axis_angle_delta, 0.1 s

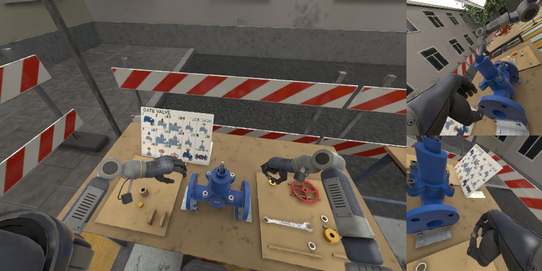R 504 -210 885, -14 12 -98, 68 73 -1, 5, tips 17 32 106, 18 60 108, 7 45 63, -10 43 56, -22 42 51. L 411 166 944, 22 -40 -89, -44 78 -45, 40, tips 15 -19 124, 21 -74 125, 4 -74 125, -12 -75 122, -28 -77 109. Base. Camera 113 13 1491, 70 12 -70, 17 -99 0

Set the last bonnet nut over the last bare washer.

right position: 1.4 4.3 2.6; rotation: 0.08 0.02 1.00 6.8; gripper: 0.0; thumb: 0.0 0.4 -0.2; index: 0.1 -0.6 -0.3; middle: 0.0 0.0 0.1; ring: 0.0 0.0 0.0; little: 0.0 0.0 0.0
left position: 0.0 0.0 0.0; gripper: 4.0; thumb: 0.0 0.0 -0.1; index: 0.0 0.0 0.0; middle: 0.0 0.0 0.0; ring: 0.0 0.0 0.0; little: 0.0 0.0 0.0
base: 0.0 0.0 0.0
